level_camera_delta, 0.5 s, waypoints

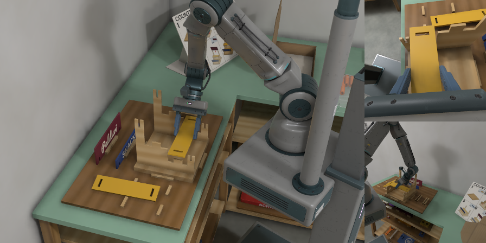R 18 1048 1307, -16 82 -55, -96 0 29, 57. Base. Camera 1170, 0 61 80, 100 -1 0

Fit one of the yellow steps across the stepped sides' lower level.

R500512500501501500490 B500500500
